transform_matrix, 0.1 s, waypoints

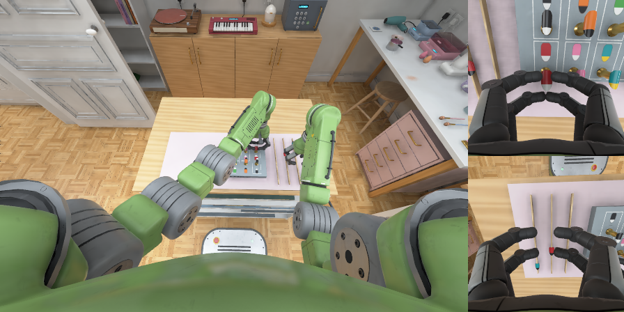R 436 -266 111, -8 0 -100, 0 100 0, 23, tips 19 -20 131, 18 19 130, -18 20 131, -18 -19 130. L 540 -100 54, -14 0 -99, 1 100 0, 11, tips 18 14 131, 18 -13 131, -18 -7 130, -18 7 130. Base. Camera 100 0 755, 48 1 -88, 2 -100 0
right matrix: -0.997 0.002 -0.080 0.436 0.002 1.000 -0.003 -0.266 0.080 -0.003 -0.997 0.111; gripper: 0.023; thumb: 0.019 -0.020 0.131; index: 0.018 0.019 0.130; middle: -0.018 0.020 0.131; ring: -0.018 -0.019 0.130
left matrix: -0.990 0.007 -0.139 0.540 0.008 1.000 -0.002 -0.100 0.139 -0.003 -0.990 0.054; gripper: 0.011; thumb: 0.018 0.014 0.131; index: 0.018 -0.013 0.131; middle: -0.018 -0.007 0.130; ring: -0.018 0.007 0.130
base: 0.000 0.000 0.000

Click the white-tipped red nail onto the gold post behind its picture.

right matrix: -0.997 0.005 -0.083 0.436 0.004 1.000 0.003 -0.266 0.083 0.002 -0.997 0.111; index: 0.018 0.019 0.131; middle: -0.018 0.021 0.131
left matrix: -0.990 0.008 -0.140 0.540 0.008 1.000 -0.002 -0.100 0.140 -0.003 -0.990 0.054; gripper: 0.024; thumb: 0.018 0.021 0.131; index: 0.018 -0.021 0.131; middle: -0.018 -0.017 0.130; ring: -0.018 0.017 0.130
